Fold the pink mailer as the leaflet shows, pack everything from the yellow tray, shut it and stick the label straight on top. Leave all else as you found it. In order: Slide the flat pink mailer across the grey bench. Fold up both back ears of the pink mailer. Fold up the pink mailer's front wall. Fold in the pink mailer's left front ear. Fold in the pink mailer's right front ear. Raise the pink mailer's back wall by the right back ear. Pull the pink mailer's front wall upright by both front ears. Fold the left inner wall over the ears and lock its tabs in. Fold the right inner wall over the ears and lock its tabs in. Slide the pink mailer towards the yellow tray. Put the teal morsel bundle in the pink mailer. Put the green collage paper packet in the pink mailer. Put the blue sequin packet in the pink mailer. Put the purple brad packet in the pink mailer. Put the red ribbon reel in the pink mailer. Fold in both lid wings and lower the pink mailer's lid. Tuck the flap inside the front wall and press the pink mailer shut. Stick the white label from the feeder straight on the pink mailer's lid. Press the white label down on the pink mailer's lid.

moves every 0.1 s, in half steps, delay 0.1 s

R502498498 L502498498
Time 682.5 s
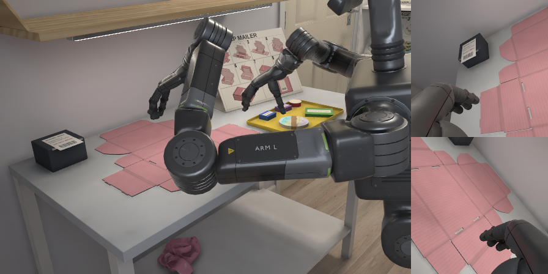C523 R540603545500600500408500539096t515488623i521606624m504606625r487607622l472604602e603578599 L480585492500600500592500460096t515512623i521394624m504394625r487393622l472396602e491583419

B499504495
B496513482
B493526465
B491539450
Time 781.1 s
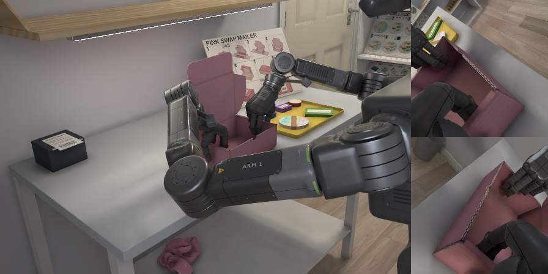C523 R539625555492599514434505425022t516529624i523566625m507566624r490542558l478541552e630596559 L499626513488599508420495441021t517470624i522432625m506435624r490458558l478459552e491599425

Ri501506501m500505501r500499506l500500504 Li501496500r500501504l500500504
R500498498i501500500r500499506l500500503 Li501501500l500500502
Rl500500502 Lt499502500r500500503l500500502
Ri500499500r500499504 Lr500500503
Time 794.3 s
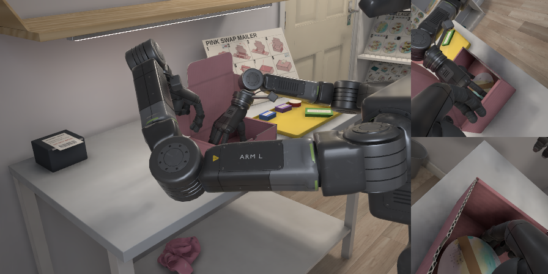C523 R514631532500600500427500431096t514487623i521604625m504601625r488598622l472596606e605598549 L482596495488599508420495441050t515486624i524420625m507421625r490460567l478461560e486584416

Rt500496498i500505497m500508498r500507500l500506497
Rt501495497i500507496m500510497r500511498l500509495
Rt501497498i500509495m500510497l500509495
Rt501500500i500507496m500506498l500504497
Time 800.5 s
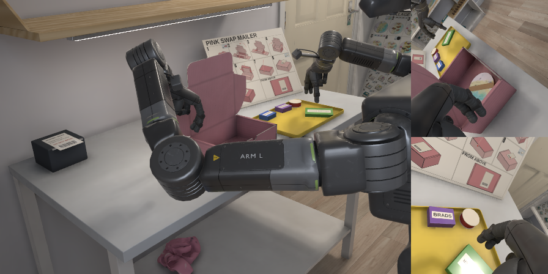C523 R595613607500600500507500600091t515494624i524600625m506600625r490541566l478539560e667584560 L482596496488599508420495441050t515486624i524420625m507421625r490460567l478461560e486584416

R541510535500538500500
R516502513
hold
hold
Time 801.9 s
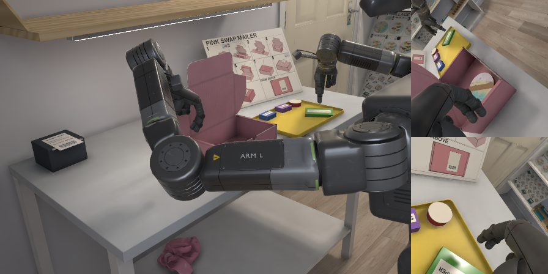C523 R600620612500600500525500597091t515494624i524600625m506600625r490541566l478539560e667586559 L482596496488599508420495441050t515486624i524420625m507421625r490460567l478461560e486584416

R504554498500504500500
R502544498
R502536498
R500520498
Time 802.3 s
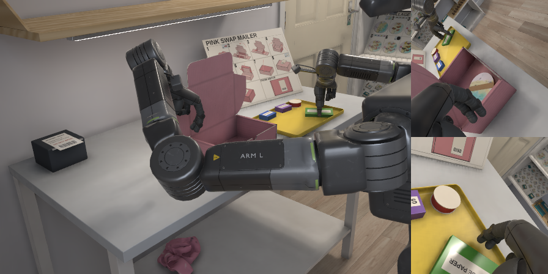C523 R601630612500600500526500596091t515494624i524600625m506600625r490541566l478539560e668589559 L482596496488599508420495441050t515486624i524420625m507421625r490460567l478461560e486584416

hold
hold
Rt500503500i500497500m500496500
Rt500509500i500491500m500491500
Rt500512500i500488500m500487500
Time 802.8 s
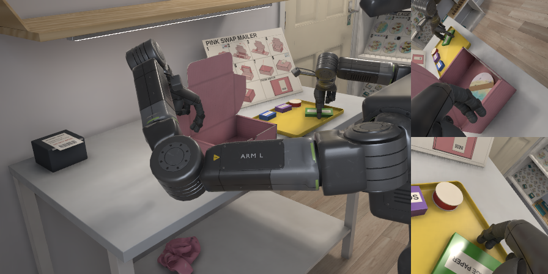C523 R601631612500600500527500596085t515497625i524596625m506598625r490541566l478539560e668590559 L482596496488599508420495441050t515486624i524420625m507421625r490460567l478461560e486584416

Rt500511500i500488500m500487501
Rt500512500i500489500m500488501
Rt500506500i500497500m500497500r500500499l501500499
Rt501513500i499496500m500495499r500500497l501500497
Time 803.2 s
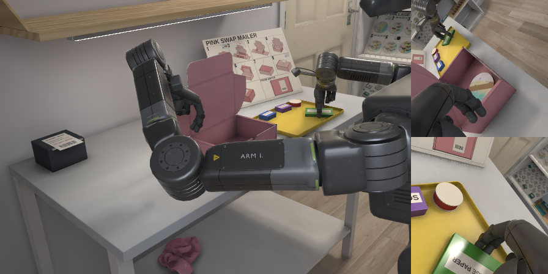C523 R601631612500600500527499596067t515505624i524586625m506587625r490541566l478539560e668590559 L482596496488599508420495441050t515486624i524420625m507421625r490460567l478461560e486584416

Rt501519499i499493500m500493499
Rr500500497l501500497
Rt501519499i499490500m500491499r500500497l501500497
R500498498
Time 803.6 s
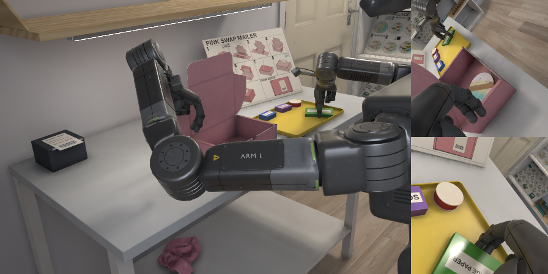C523 R600631612500600500526500596066t515507624i524587625m506587625r490540562l479539556e668590559 L482596496488599508420495441050t515486624i524420625m507421625r490460567l478461560e486584416

R500488498r500500497l500500498
R500474498r500500497l500500498
R500452498e498482504
R502440498r500501497l500501498e494474506
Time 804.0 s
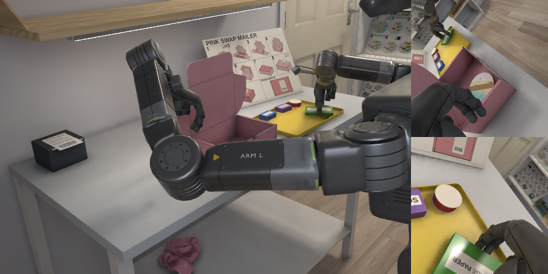C523 R600627612500600500526500596065t515507624i523586626m506587625r490540559l479539553e668588559 L482596496488599508420495441050t515486624i524420625m507421625r490460567l478461560e486584416

R502432498e492478506
R502434498
R500454498
Rr499501499l500501499
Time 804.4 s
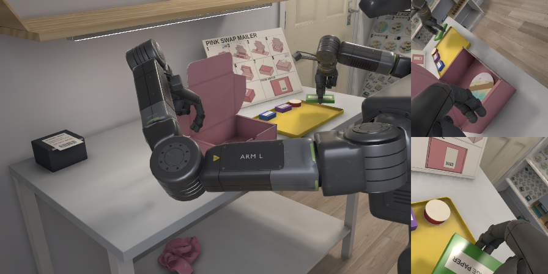C523 R601615612500600500526500596065t515507624i523586626m506587625r490541557l479540552e667584560 L482596496488599508420495441050t515486624i524420625m507421625r490460567l478461560e486584416

hold
hold
R475488471500476500500r500502499l500501500
R448478444502452500500
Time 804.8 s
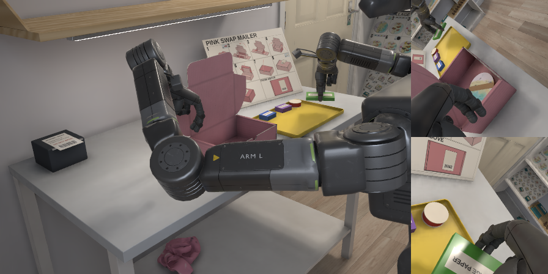C523 R599615611500600500522500598065t515507624i523586626m506587625r490542556l478541551e667584560 L482596496488599508420495441050t515486624i524420625m507421625r490460567l478461560e486584416

R432470426502436500500
R430472424500436500500
R427472420500436502500e490492502
R425474420500438502500e484492505
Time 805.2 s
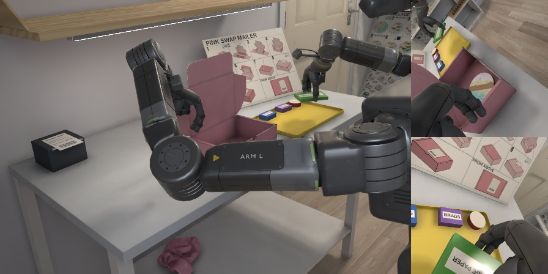C523 R585610596500600501478499598065t515507624i523586626m506587625r490543556l478542551e666584560 L482596496488599508420495441050t515486624i524420625m507421625r490460567l478461560e486584416

R423472418500438502500
R423474418500438500500
R423476418500438500500
R423480418500438500500
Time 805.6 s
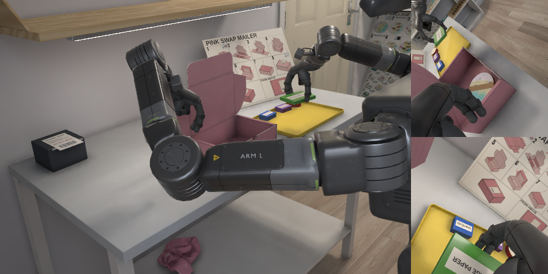C523 R570605580500600501439499579065t515507624i523586626m506587625r490543556l478542551e660583561 L482597496488599508420495441050t515486624i524420625m507421625r490460567l478461560e486584416

R423480418500436500500
R423482420500436500500e446498508
R424484422500438500500
R424488424500438500500
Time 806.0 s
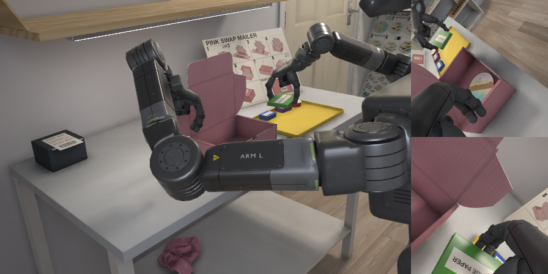C523 R555602564500600502411499545065t515507624i523586626m506587625r490543556l478542551e649583563 L482596496488599508420495441050t515486624i524420625m507421625r490460567l478461560e486584416

R424492428500438500500
R424496430500438500500
R422500432500438500500
R422502436498438500500
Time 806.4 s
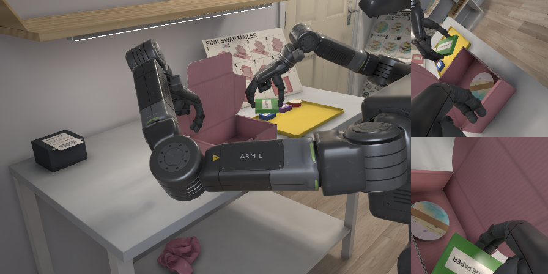C523 R539601550500600502400500504065t515507624i523586626m506587625r490543556l478542551e634584562 L482596496488599508420495441050t515486624i524420625m507421625r490460567l478461560e486584416

R420506440498436500500
R422510444500438500500
R420516448500438500500
R420520452500438500500
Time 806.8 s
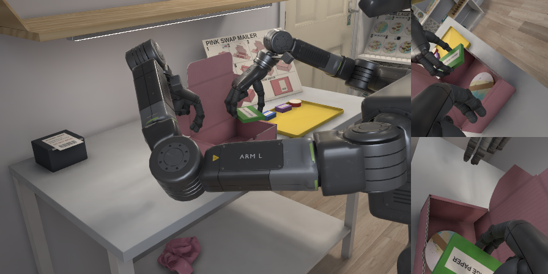C523 R523604538501600501408501461065t515507624i523586626m506587625r490543556l478542551e614585557 L482597495488599508420495441050t515486624i524420625m507421625r490460567l478461560e486584416

R425526460498442500500
R435536468500448500500
R459556481500466502500e449512468
R486574492
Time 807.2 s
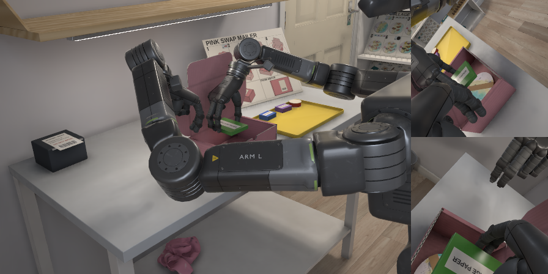C523 R509612531501600500427501431065t515507624i523586626m506587625r490543556l478542551e598586548 L482597495488599508420495441050t515486624i524420625m507421625r490460567l478461560e486584416

R502578500
R506570500
R504550500
R502538500t501514500i500493500m499493500
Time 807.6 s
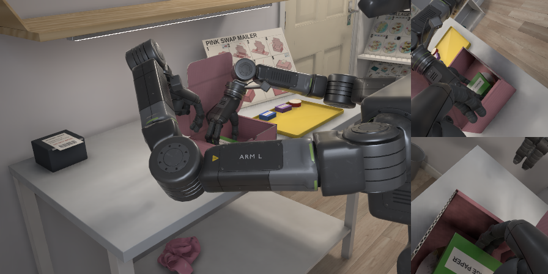C523 R509626531500600500428500431065t515507624i523586626m506587625r490543556l478542551e600594547 L482596495488599508420495441050t515486624i524420625m507421625r490460567l478461560e486584416

R502518500t500505500i500498500m500498500
Rt500499500i500501500m500501500
Rt500499500i500502500m500502500
Rt500498500i500502500m500502500
Rt500498500i500502500m500502500
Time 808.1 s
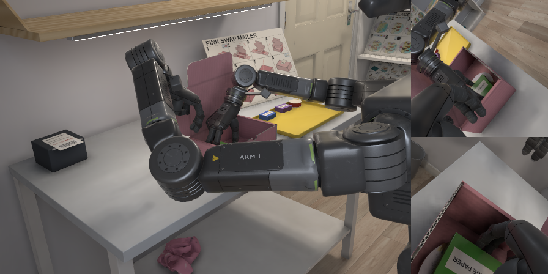C523 R509628531500600500428500431069t515505624i524588625m506589625r490543556l478542551e600595547 L482597495488599508420495441050t515486624i524420625m507421625r490460567l478461560e486584416

Rt500496500i500504500m500504500
Rt500495500
Rt500495500
Rt500496500
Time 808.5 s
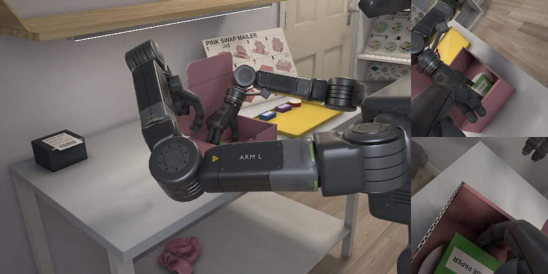C523 R509628531500600501428501431077t515501624i524592626m506593625r490543556l478542551e600595547 L482597495488599508420495441050t515486624i524420625m507421625r490460567l478461560e486584416

hold
Rt501498500
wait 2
R504484502
R504466500
R502440500t500501500r500499502l500499501
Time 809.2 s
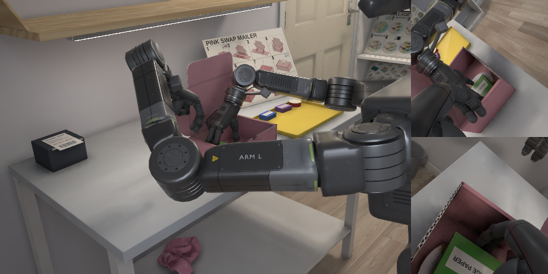C523 R509626532500600500428501431079t515498624i524592626m506593625r490543556l478542551e600594547 L482597495488599508420495441050t515486624i524420625m507421625r490460567l478461560e486584416

R502426498t500502500r500498503l501498503
R502416500r500498507l501498506e488450500
R510418504t500502500m500499500r500498509l501498508
R545434529502498508500t500503500i500498500m500498500r500499506l500499505
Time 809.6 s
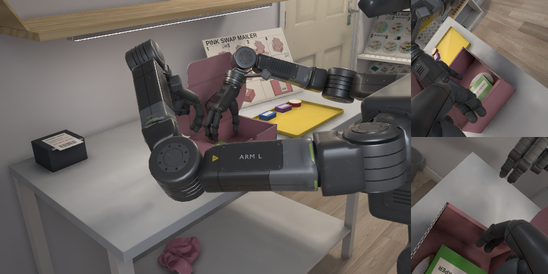C523 R509611532500600500428500431077t516501625i524592626m506593625r490541563l479539557e598585548 L482596495488599508420495441050t515486624i524420625m507421625r490460567l478461560e486584416

R584456557507496518500t500507500i500496500m500495500r500500501l500500501
R607472579507496522500t499500500i500500499m501500500r500500501l500500501
R609476583507496522500i500501500m500501500
R603482587509496520500e609512535
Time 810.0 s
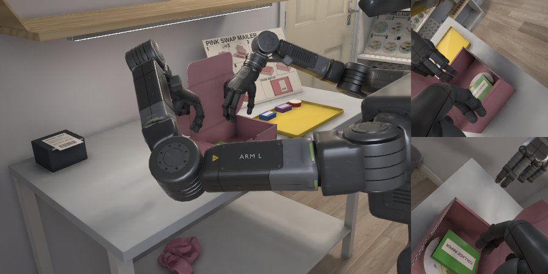C523 R527604545487599505430494429073t515503625i524591625m507591625r490540566l478539559e618588558 L482596496488599508420495441050t515486624i524420625m507421625r490460567l478461560e486584416

R595488593511498518500t500499500e605510525
R583500601515500518500e591508515
R571512610519500517500e576510508
R556520616520502515500e560512502
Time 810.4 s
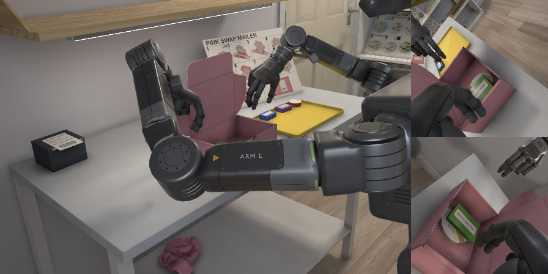C523 R543603566474595514431492428075t515502625i524591625m506591625r490540566l478539560e637590562 L482596495488599508420495441050t515486624i524420625m507421625r490460567l478461560e486584416

R546528619522504513500e540510501
R534534619522504511500e524508499
R530534621522504511500e512504500
R526536619522504509500
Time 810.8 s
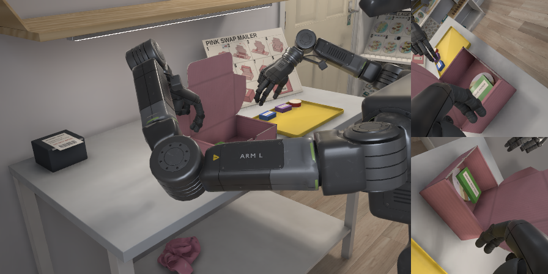C523 R550610591466590528430496429075t515502625i524591625m506591625r490540566l478539560e643592562 L482597496488599508420495441050t515486624i524420625m507421625r490460567l478461560e486584416

R524534611522504507500
R514522572516504503500
R505508526
hold
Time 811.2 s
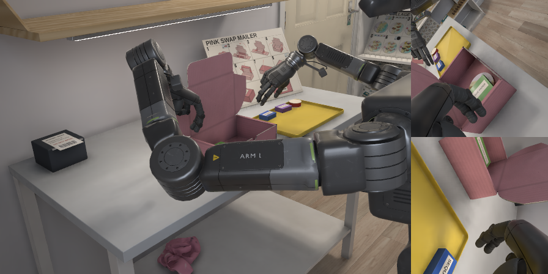C523 R552615607463585538429500430075t515502625i524591625m506591625r490540566l478539560e642592561 L482596496488599508420495441050t515486624i524420625m507421625r490460567l478461560e486584416

hold
hold
R500526498500494500500
R500554498500490500500
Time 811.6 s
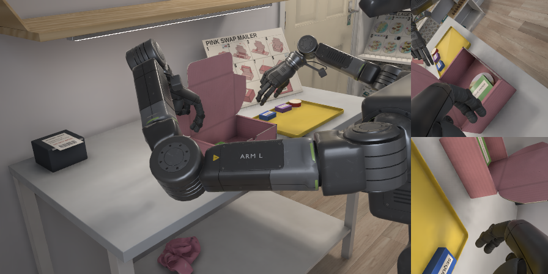C523 R552616607463585538429501429075t515502625i524591625m506591625r490540566l478539560e642593561 L482596496488599508420495441050t515486624i524420625m507421625r490460567l478461560e486584416

R500564498500492500500
R500550498500496500500
R502540498
R502534496
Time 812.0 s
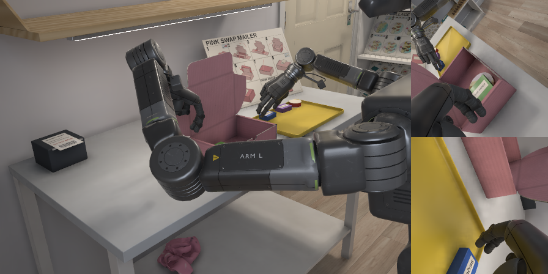C523 R552628607462585536432501426075t515502625i524591625m506591625r490540566l478539560e641598560 L482596496488599508420495441050t515486624i524420625m507421625r490460567l478461560e486584416

R502520496
hold
R500504498500500500500i501501500
Rt500502500i501498500m500497500
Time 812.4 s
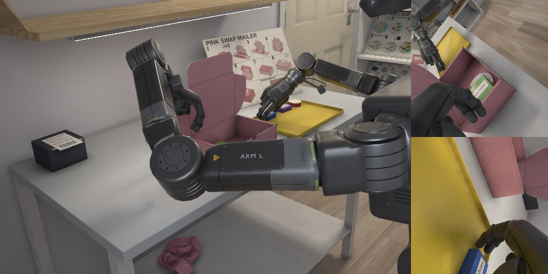C523 R552630607461585536432500426075t515502625i523591625m506591625r490540566l478539560e642599560 L482596495488599508420495441050t515486624i524420625m507421625r490460567l478461560e486584416

Rt500507500i501492500m500492500
Rt500511500i501488500m500488500
Rt500511500i501488500m500488500
Rt500510500i501488500m500489500
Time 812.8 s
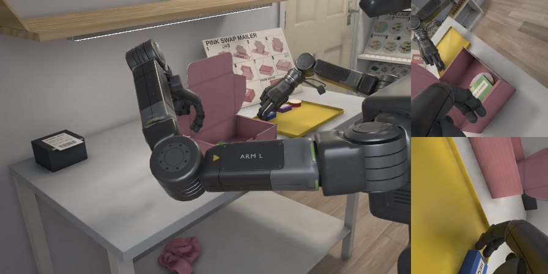C523 R552630607460585535432499426056t515511625i523584625m506580625r490540566l478539560e642599560 L482597495488599508420495441050t515486624i524420625m507421625r490460567l478461560e486584416

Rt500504500i501489500m500499500
Rt500504499i501499500m500498499r500500499l501500499
Rt500511499i500499500m500495498r500500497l501500497
Rt501517498i500497500m500491498
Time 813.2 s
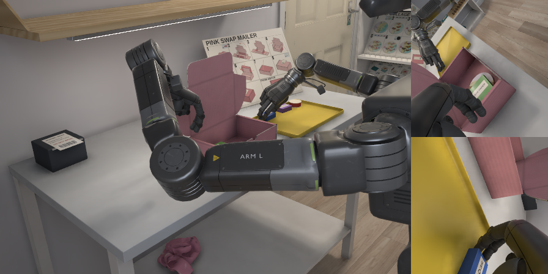C523 R552630607461585535432499426052t515513624i523580625m506579625r490540565l479539559e642599560 L482597495488599508420495441050t515486624i524420625m507421625r490460567l478461560e486584416

Rt501515498i500495500r500500497l501500497
R502502500t501517497i500491499m500488497r500500497l501500497
R502492500
R502478500r500500497l500500498
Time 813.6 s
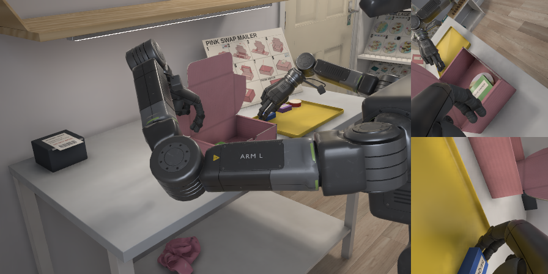C523 R552630607461585535432500426050t516515624i523580625m506579625r490540561l479539555e642599560 L482597496488599508420495441050t515486624i524420625m507421625r490460567l478461560e486584416

R502456500m500488498r500500497l500500498
R502438498
R502430496t500518497r500501497l500501498e494466508
R500432496e492466508
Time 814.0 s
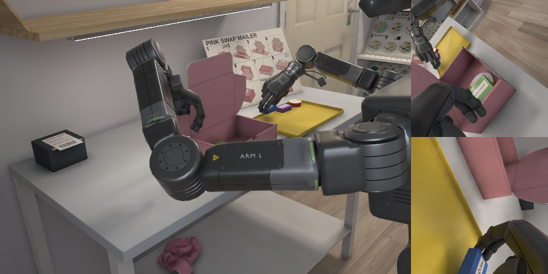C523 R552620607461585536432500426050t515514624i523579625m506578625r490540558l479539553e641595561 L482596496488599508420495441050t515486624i524420625m507421625r490460567l478461560e486584416

R500456498
hold
Rr499501499l500501499
hold
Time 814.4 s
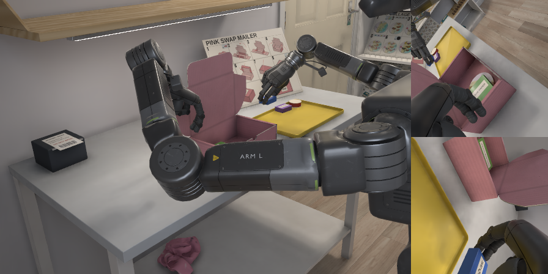C523 R552614607461585536432500426050t515514624i523579625m506578625r490541557l478541551e641592562 L482597496488599508420495441050t515486624i524420625m507421625r490460567l478461560e486584416

hold
R497484454502508500500r500502499l500501500
R493472408502516500500
R490464374504522500500
R488464368502524500500
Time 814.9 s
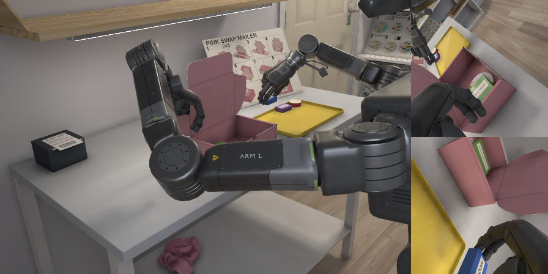C523 R551611596464585539427501431050t515514624i523579625m506578625r490543556l478542551e649594561 L482596496488599508420495441050t515486624i524420625m507421625r490460567l478461560e486584416

R480464365502528500500
R474466363502530500500
R462466369502536502500
R450472374500540502500e424486504
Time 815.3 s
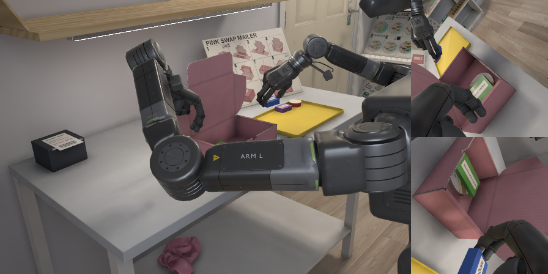C523 R548605570473584548415503447050t515514624i523579625m506578625r490543556l478542551e649592561 L482596496488599508420495441050t515486624i524420625m507421625r490460567l478461560e486584416

R427486392498548502500
R401502419496554502500
R395530457494550502500
R406554491496540502500
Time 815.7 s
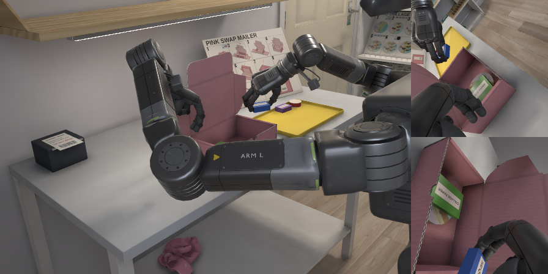C523 R532603550490584553402502478050t515514624i523579625m506578625r490543556l478542551e623591559 L482597495488599508420495441050t515486624i524420625m507421625r490460567l478461560e486584416

R440574508498526502500
R476584507
R500584504
R506578504
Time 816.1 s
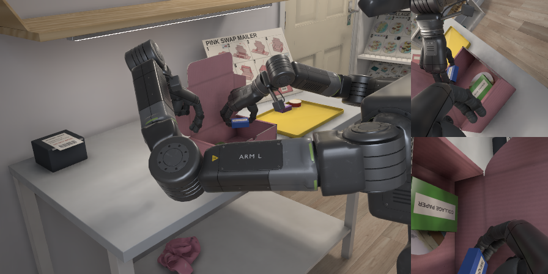C523 R522618551497585553400501494050t515514624i523579625m506578625r490543556l478542551e617599555 L482597495488599508420495441050t515486624i524420625m507421625r490460567l478461560e486584416

R504562502
R502548500t500516498i500494500m500490498e510518498
R502526500t500507499i500497500m500495499
Rt500499500i500501500m499500500
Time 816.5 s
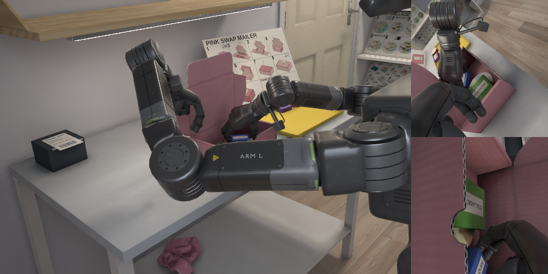C523 R522630551497585553400500493050t515514624i523579625m507578626r490543556l478542551e619603554 L482597495488599508420495441050t515486624i524420625m507421625r490460567l478461560e486584416

Rm500501500
Rt500499500i500503500m500502500
R502504502t500499500i500503500m500503500
Rt500497500i500506500m500504500
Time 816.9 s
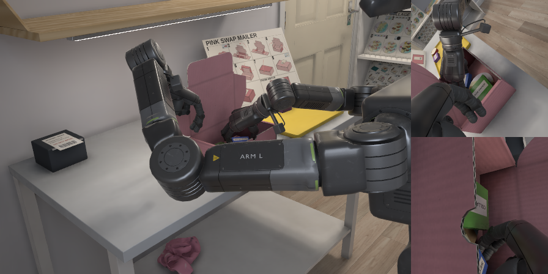C523 R522630551496585553400500493054t515511624i523579625m506580626r490543556l478542551e620604554 L482596495488599508420495441050t515486624i524420625m507421625r490460567l478461560e486584416

Rt500497500i501508500m500505500r500498504l501498502
Ri502509501r500499503l500499503
Rt500499500i502509501r500498507l501498506
Rt500501500i503508500r500500504
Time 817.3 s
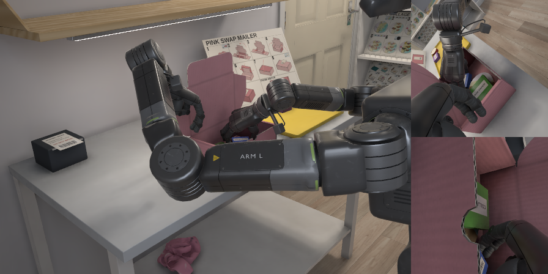C523 R522630551496585553400500493061t515508624i522583625m506585626r490542559l478540553e620604554 L482596495488599508420495441050t515486624i524420625m507421625r490460567l478461560e486584416

Rt500501500i503507500r500499503l500500502
Ri503507500r500500502l500500502
Rr500500502
Rr500500502l501499503
Rr500500502
R502498498
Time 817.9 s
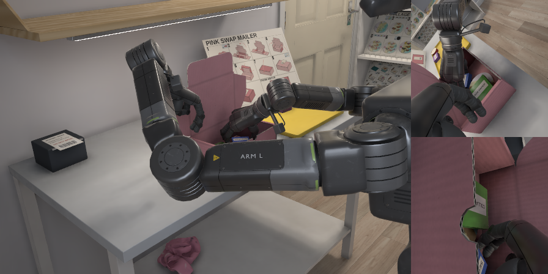C523 R522630551496585553400499493062t515509624i523586626m506585626r490541565l479539559e620604554 L482596495488599508420495441050t515486624i524420625m507421625r490460567l478461560e486584416

R502482498r500499501
R502458498i503503499
R502428500i500497500
R502412500i498495500
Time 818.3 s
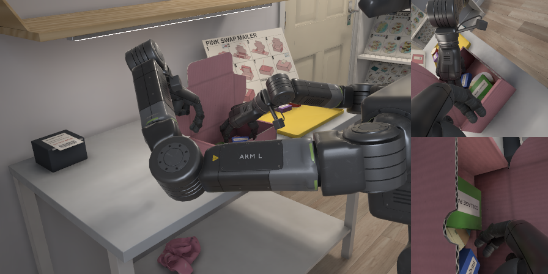C523 R522623551497585553400500493064t515509624i526590625m506585626r490540566l479539560e618600555 L482597495488599508420495441050t515486624i524420625m507421625r490460567l478461560e486584416

R502402500i498495500
R514410508500498500500
R551436534498490500500
R586464563496480500500
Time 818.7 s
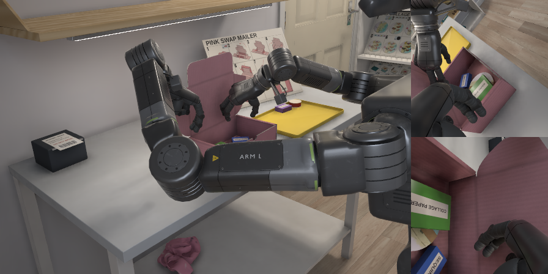C523 R525606553495585553400500491062t515509624i524585625m506585626r490540566l479539560e619592557 L482597495488599508420495441050t515486624i524420625m507421625r490460567l478461560e486584416

R603482585496476500500
R601490593496476500500e629492518
R593496597496476500500
R585502603496474500500
